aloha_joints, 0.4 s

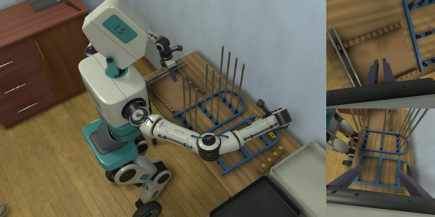R joints 109 68 -108 61 129 -96 -93, 477 -443 960, 2 54 -84, 100 -4 -1, 128. L joints 93 44 -105 112 83 -66 59, 444 139 805, 12 -15 -98, -18 -97 13, 15. Torso joints 297. Base. Camera -246 -1008 2189, 29 56 -78, 84 -54 -8
[1.621, 0.768, -1.839, 1.960, 1.452, -1.154, 1.036, 0.12, 1.898, 1.188, -1.883, 1.061, 2.256, -1.675, -1.624, 1.00, 0.297, 0.000, 0.000, 0.000]

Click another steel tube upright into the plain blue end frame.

[1.652, 0.814, -1.882, 1.871, 1.723, -1.331, 0.947, 0.12, 1.890, 1.188, -1.856, 1.058, 2.244, -1.688, -1.615, 1.00, 0.291, 0.000, 0.000, 0.000]
